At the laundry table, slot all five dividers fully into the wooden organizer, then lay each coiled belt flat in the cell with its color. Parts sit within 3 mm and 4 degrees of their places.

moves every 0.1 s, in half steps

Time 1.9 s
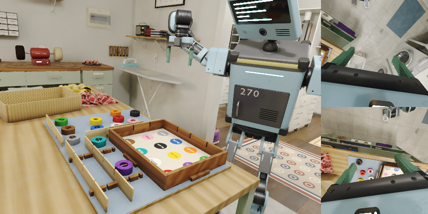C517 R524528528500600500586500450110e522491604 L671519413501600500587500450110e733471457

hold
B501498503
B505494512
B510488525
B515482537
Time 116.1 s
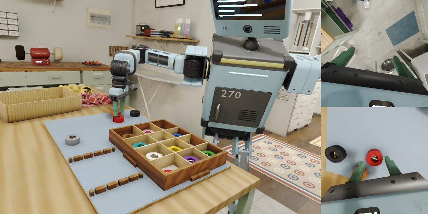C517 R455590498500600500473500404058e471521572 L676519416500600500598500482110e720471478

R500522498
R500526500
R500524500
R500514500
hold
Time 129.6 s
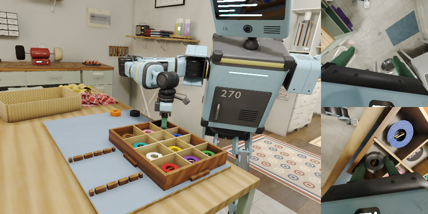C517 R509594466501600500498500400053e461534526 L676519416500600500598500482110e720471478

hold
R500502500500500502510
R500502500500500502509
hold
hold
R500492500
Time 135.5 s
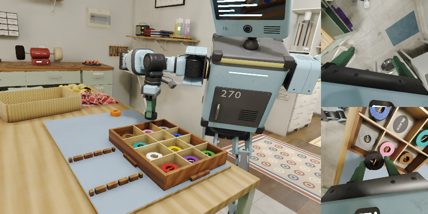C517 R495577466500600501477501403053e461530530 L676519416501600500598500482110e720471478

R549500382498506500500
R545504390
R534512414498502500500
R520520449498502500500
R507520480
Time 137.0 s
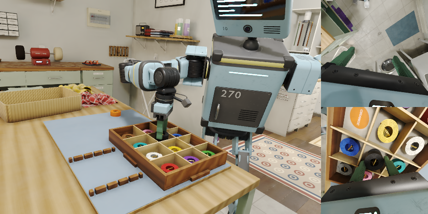C517 R506587436500600500473500404053e466539502 L676519416500600500598500482110e720471478

R500546500
R500528500
R500514500
hold
hold
hold
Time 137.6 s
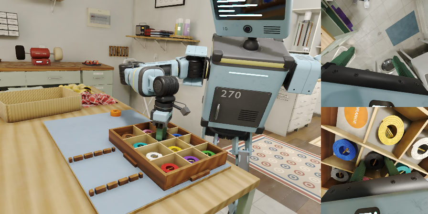C517 R506594437500600500473500404053e466540502 L676519416500600500598500482110e720471478

R500500500500502500510
R500500500500502500504
hold
hold
R500492500
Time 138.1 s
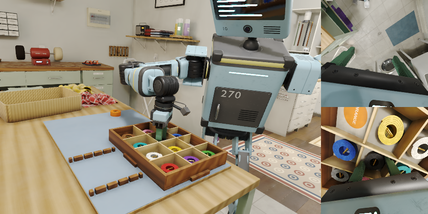C517 R506594437500600500472500404057e466540502 L676519416500600500598500482110e720471478

R500482500
R500466500
R500448500
R491440514
R474446539
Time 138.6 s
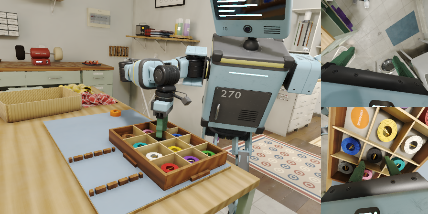C517 R506584438500600500472500404057e466537503 L676519416500600501598500482110e720471478

R453460566
R438482589
R428496601
R426500603
R426500603
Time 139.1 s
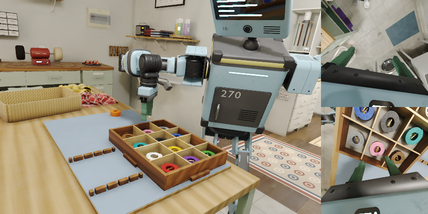C517 R488578461500600500472499404057e461530533 L676519416500600501598500482110e720471478

R428502603
R426502603e528470625
R426502603e537474618
R426500603e545478610
R427500605e550480600
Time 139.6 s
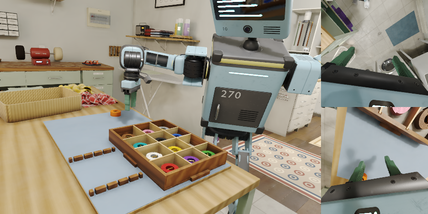C517 R468578490500600500472500404057e469522567 L676519416500600500598500482110e720472478

R426502603e552484588
R426502601e551486574
R434516591e543492556
R447540572e530498537
R464550548e517502519
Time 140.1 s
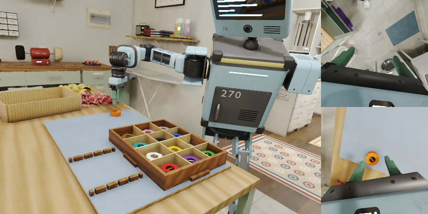C517 R451581514499600500472500404057e481519586 L676518416500600500598500482110e720471478

R483544523e504504504
R496528506e498506498
R500514500e498502498
R500506498
hold
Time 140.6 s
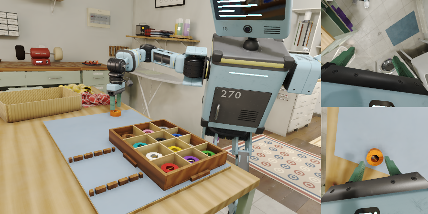C517 R448589519499600500472500404057e482520586 L676519416500600501598500482110e720472478

R500500500
hold
hold
R500512500500500500508
R500522500
R500526500
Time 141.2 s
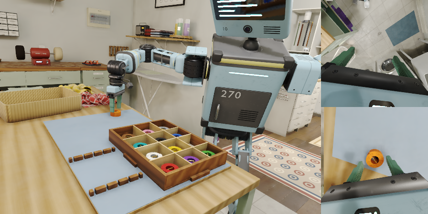C517 R448593519499600500473500404065e481520586 L676519416500600500598500482110e720472478

R500524500
R500514500
hold
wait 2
R500500500500500500460
R500500500500500500460
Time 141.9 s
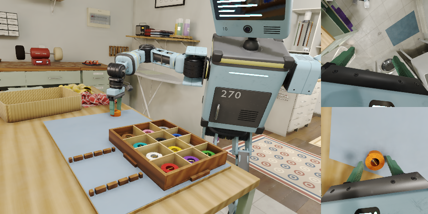C517 R448595519499600500473500404065e481520585 L676519416500600500598500482110e720472478

R500500500500500500460
R500500500500500500490
R500494500500500500490
R500486500500500500490
R500472500
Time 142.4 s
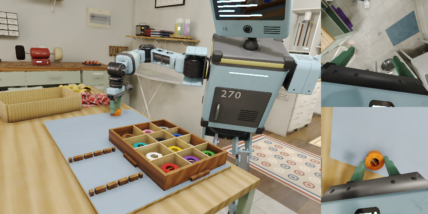C517 R448594519499600500472500404053e481520586 L676519416500600501598500482110e720472478

R500456500e504500504
R508442494500498500500e504498504
R521432481e500494498
R544444458500496498500e487496485
R571468429500494498500e470502465
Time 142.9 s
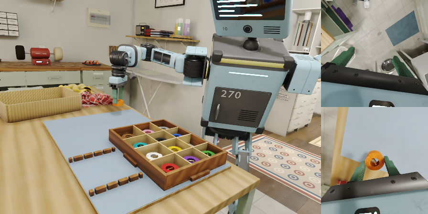C517 R453579514499600500474500403053e481519585 L676518416500600500598500482110e720471478

R586488412502492500500e458506446
R592496406500492500500e451510430
R594498406500492500500e448514418
R594498406500492500500e446522400
R594502406500492500500
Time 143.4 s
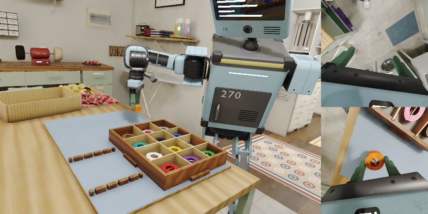C517 R478577489499600501481501402053e468523564 L676519416501600501598500482110e720472478

R592498406498492500500
R594500408500492498500
R594498404500490498500
R594500404500490500500
R594500406498492500500
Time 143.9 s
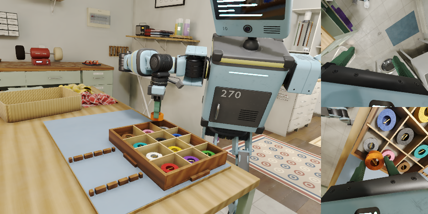C517 R501577465500600501489501401053e461532525 L676519416501600500598500482110e720471478

R596498406498492500500e529524351
R594498406498492500500e542516360
R592500408498492500500e552512372
R584506416500492498500
R565514437500494498500
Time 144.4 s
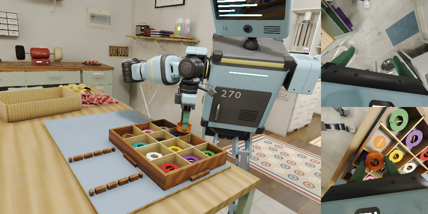C517 R529578438500600501497501400053e473537488 L676519416501600500598500482110e720471478

R538520462498496500500
R517520483
R504512494
R500506498
hold
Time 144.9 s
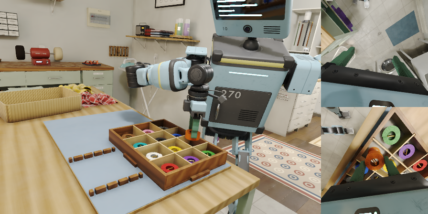C517 R535582432500600500499500400053e477539482 L676519416501600500598500482110e720471478

hold
hold
R498512502
R500526502
R500542502
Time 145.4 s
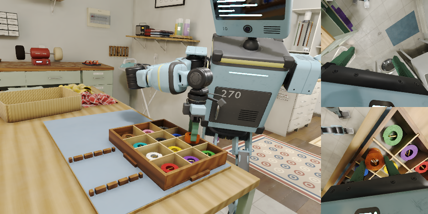C517 R535586432500600500499500400053e477540483 L676519416500600500598500482110e720471478

R500552500
R500546500
R500530500
R500514500
hold
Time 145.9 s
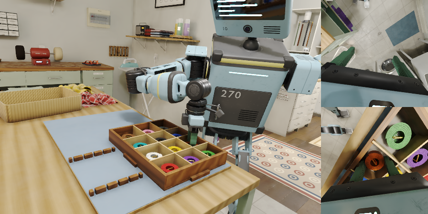C517 R534595432500600500499500400053e477545484 L676519416500600500598500482110e720471478

hold
R500500500500500500510
R500500500500500500504
hold
hold
R500498500
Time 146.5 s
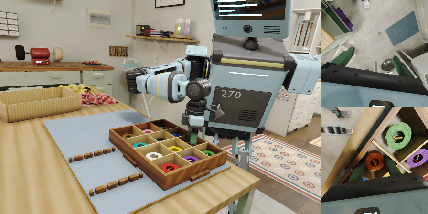C517 R534595432500600500499500400057e477545484 L676519416500600500598500482110e720471478

R500488500
R500474500
R500456500
R500440500
R502424500
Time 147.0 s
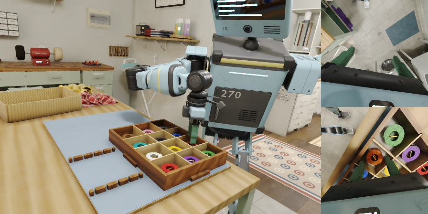C517 R534585432500600500499500400057e477541483 L676519416500600501598500482110e720471478

R500416504e500454492
R501414520e492438502
R504422538e489434513
R504452544e487452519
R504480538e489472519
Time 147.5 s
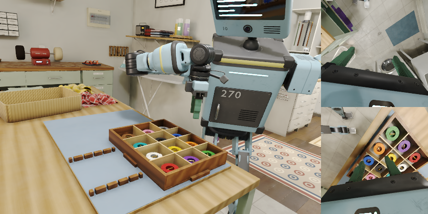C517 R535565439500600499499499400057e475526484 L676518416500600500598500482110e720471478

R503498522
hold
hold
hold
hold
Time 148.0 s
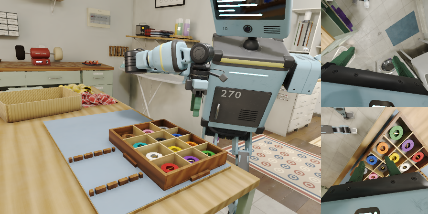C517 R536565442500600500499500400057e474525486 L676519416500600501598500482110e720471478

hold
hold
hold
hold
hold
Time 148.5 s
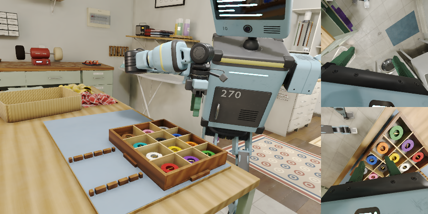C517 R536565442500600500499500400057e474525486 L676519416500600500598500482110e720471478

done
